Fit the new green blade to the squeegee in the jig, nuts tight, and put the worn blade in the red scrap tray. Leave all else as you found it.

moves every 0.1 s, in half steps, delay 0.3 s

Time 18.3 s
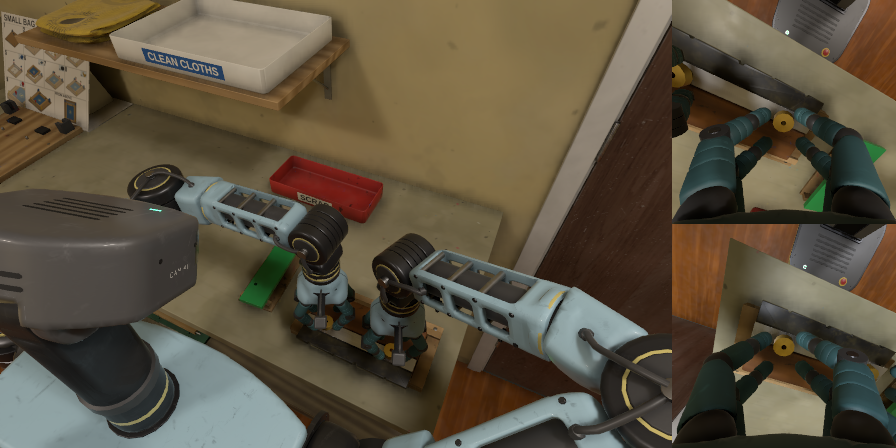C547 R520667334500600500401500514023t519481631i519520631m481520631r481480631e561582277 L490667349500600500400500504021t519517631i519480631m481480631r481521631e422621380

R498512498500542500500t500505500i500495500m500495500r500505500 L498514498500528500500t500494500i500505500m500505500r500496500
R498506498500522500500t500505500i500495500m500495500r500505500 Lt500494500i500505500m500505500r500496500
R498502500500508500500t500505500i500495500m500495500r500505500 L498502498500504500500t500495500i500505500m500505500r500496500
R498500500500494500500t500505500i500495500m500495500r500505500 L498500498500494500500i500505500m500505500r500496501
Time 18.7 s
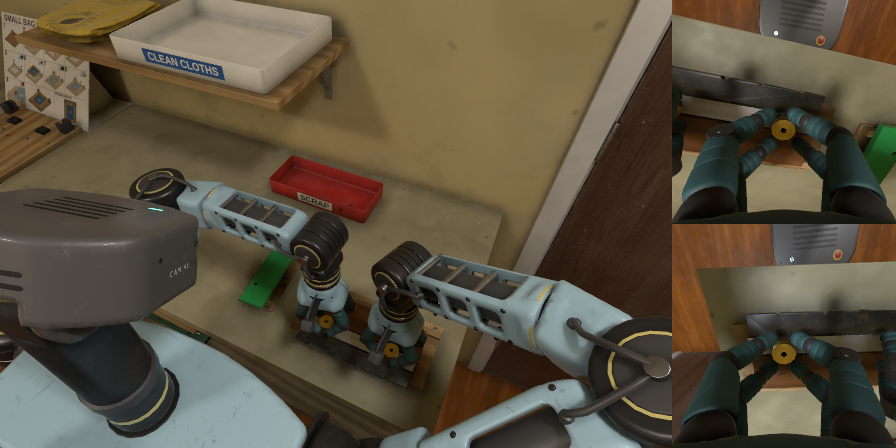C547 R520670334500600500413500549011t519487631i519514631m481514631r481486631e560581279 L490671349500600500404500529008t519510631i519485631m481485631r481516631e421623380

R498500500500484500500t500505500i500495500m500495500r500505500 L498500498500482500500i500505500m500505500r500496501
R496500499500462500500i500495500m500495500r500505500 L498500500500462498500i500505500m500505500r500495500
R496498499500436500500t500505498i500493497m500493497r500507497 L498498500500436498500i500505500m500500499r500494500
R498498498500402500500t500510495i500486493m500486493r500514493 L496498499500402500500t500493497i500509496m500509496r500491496
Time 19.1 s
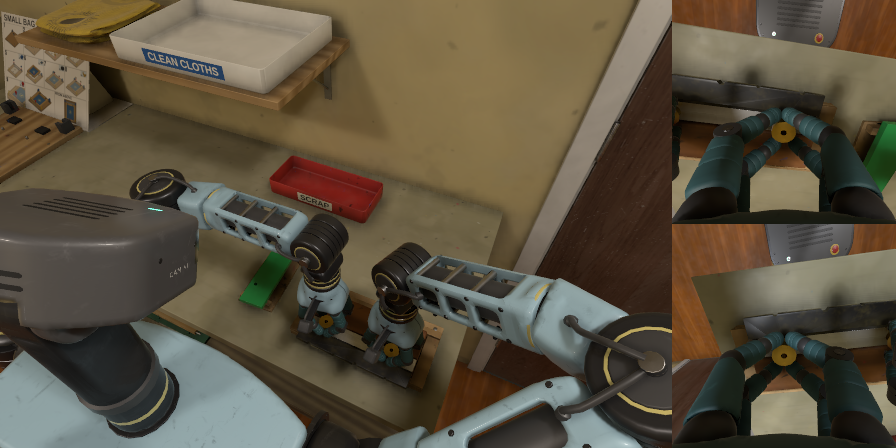C547 R520671334500600500415500553000t519493631i519508631m481509631r481491631e559580280 L490671349499600500405500531000t519505632i519490631m481490631r481512631e421624380

R498500498500374500500t500513493i500482490m500483490r500519490e520530501 L496498499500374500500t500487494i500516491m500517491r500484492
R498498498500356500500t500514493i500480489m500481490r500520489 L498498498500356500500t500486492i500518489m500520490r500484490
R498498498500348500500t500515493i500478488m500480489r500522488 L498498498500348500500t500484492i500520489m500520490r500483490
R498498498502344500500t500514492i500478487m500478487r500524486e518530501 L498498498500344498500t500483491i500522487m500521488r500481489
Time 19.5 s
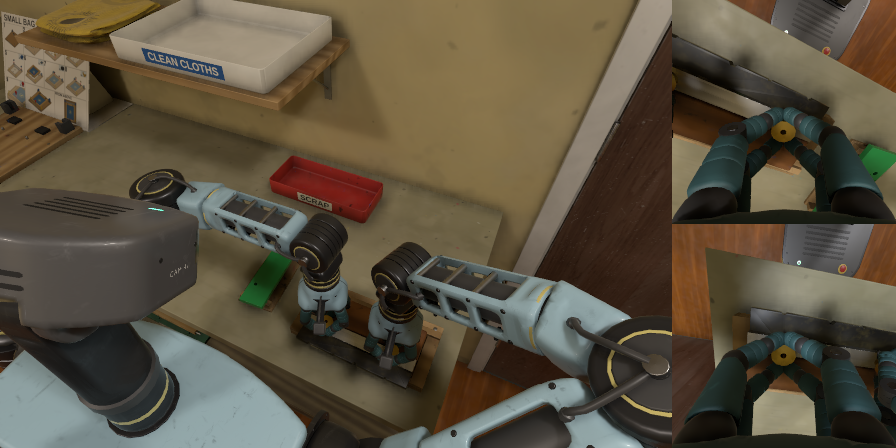C547 R520671334500600499402500520000t519495631i519506631m481505630r481493631e560582280 L490671349500600499400500495000t519505632i519493632m481492631r481507631e421624380

R498498498502342500500 L498498498500342498500t500483491i500523486m500522487r500480488
R498498498502342500500 L498498498500342500500
R498498498500342500500e512526502 L498498498500342500500
R498498498500342500500 L498498500500342500500m500519489
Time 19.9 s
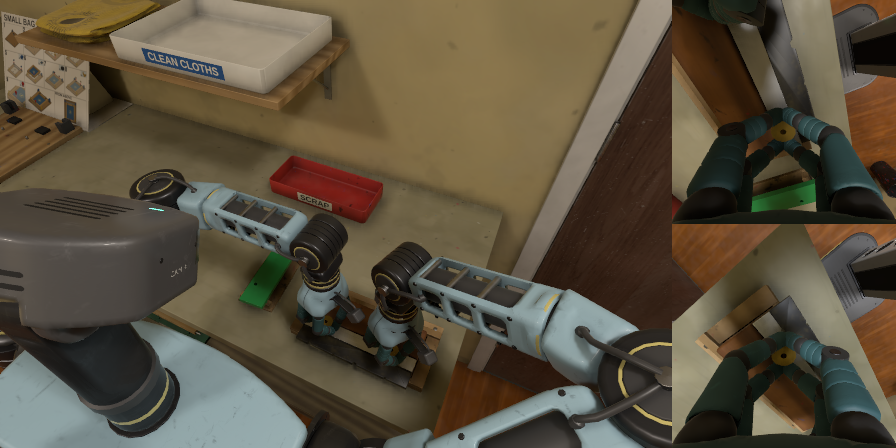C547 R520671334500600500418500442000t519498630i519505631m481504630r481494631e563586279 L490671349500600499435500424000t519504631i519493631m481495630r481506630e421624380

R498498498500342500500 L498498500500342500500
R496498499502342500500t499513493e510522500 L498498500500342500500t499487492
R498498498502344500500 L496498499500342500500t499486492
R498498498500342500500 L496498499502342500500
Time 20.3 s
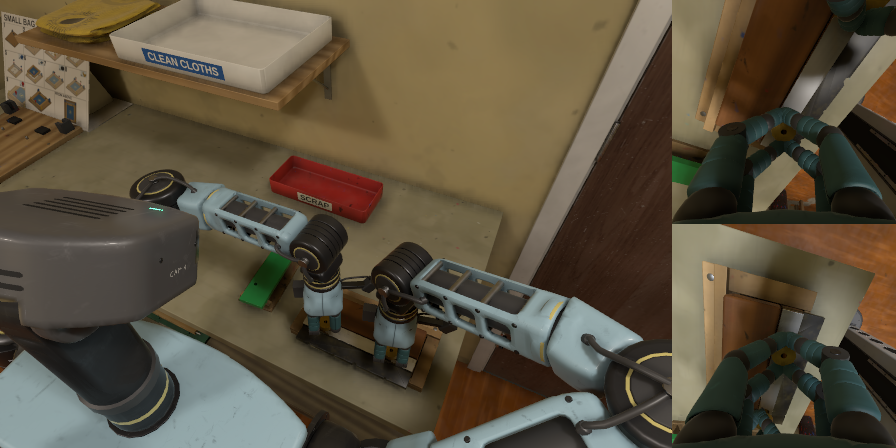C547 R520671334500600500490500401000t519498629i519506631m481504630r481494631e566590279 L490671349500600500514500401000t519501630i519495630m481497629r481504629e421624380

R498498498500342500500e508520501 L496498499502342500500
R498498498500342500500 L498498498500342500500m500519488
R498498498500342500500 L498498498500342498500t499487492
R498498498502342500500e508518499 L498498498500342498500t499486492
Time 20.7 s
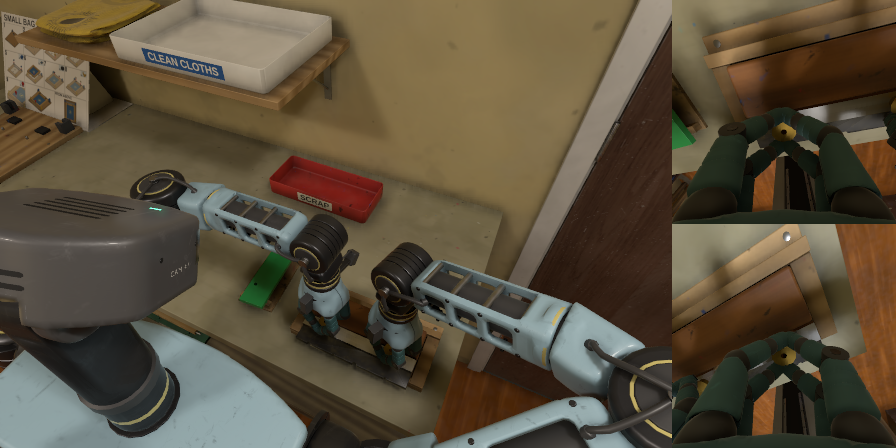C547 R520671334500600500568500427000t519499629i519506631m481504630r481494631e567593279 L490671349500600500584500445000t519501630i519495630m481497630r481504629e421624380

R498498498502342500500e502504500 L498498498500342500500
R498498498500342500500 L498498498500342500500
R498498498500344500500 L498498498500342500500t499487492
R498498498500344500500 L496498501500342500500t499486492
